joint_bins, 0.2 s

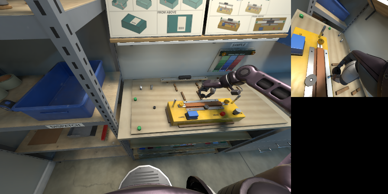R joints 80 77 -83 86 114 -60 -48, 482 -364 132, 0 0 -100, 65 76 0, 12, tips 14 22 104, 13 54 105, 6 38 52, -9 36 47, -18 35 43. Torso joints 687. Base. Camera 129 -9 545, 66 -4 -75, -7 -100 0

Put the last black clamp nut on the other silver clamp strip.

127 128 128 129 128 129 127 0 128 128 128 128 128 128 128 128 128 128 128 128 128 128 128 128 128 128 128
